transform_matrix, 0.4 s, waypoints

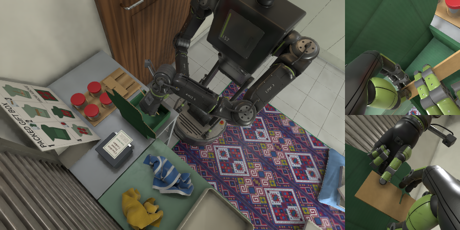R 491 -128 149, 96 -17 -24, 23 -4 97, 65, tips 15 7 125, 23 87 126, 6 87 126, -10 41 63, -22 40 57. L 512 -82 170, -28 8 -96, -94 16 29, 0, tips 15 -40 124, 24 -53 125, 7 -53 125, -10 -42 57, -22 -41 52. Base. Camera 732 170 872, -34 -22 -91, -71 69 10
right matrix: 0.176 0.233 0.956 0.491 0.984 -0.038 -0.172 -0.128 -0.004 0.972 -0.237 0.149; gripper: 0.065; thumb: 0.015 0.007 0.125; index: 0.023 0.087 0.126; middle: 0.006 0.087 0.126; ring: -0.010 0.041 0.063; little: -0.022 0.040 0.057
left matrix: -0.172 -0.943 -0.284 0.512 -0.985 0.156 0.075 -0.082 -0.026 0.292 -0.956 0.170; gripper: 0.000; thumb: 0.015 -0.040 0.124; index: 0.024 -0.053 0.125; middle: 0.007 -0.053 0.125; ring: -0.010 -0.042 0.057; little: -0.022 -0.041 0.052
base: 0.000 0.000 0.000

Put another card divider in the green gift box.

right matrix: 0.176 0.241 0.954 0.469 0.984 -0.035 -0.172 -0.128 -0.008 0.970 -0.244 0.154; gripper: 0.066; middle: 0.006 0.088 0.126; ring: -0.011 0.041 0.065; little: -0.022 0.040 0.059
left matrix: -0.172 -0.943 -0.284 0.512 -0.985 0.157 0.075 -0.082 -0.026 0.292 -0.956 0.170; thumb: 0.017 -0.057 0.118; index: 0.022 -0.045 0.122; middle: 0.006 -0.043 0.121; ring: -0.011 -0.043 0.056; little: -0.021 -0.041 0.052
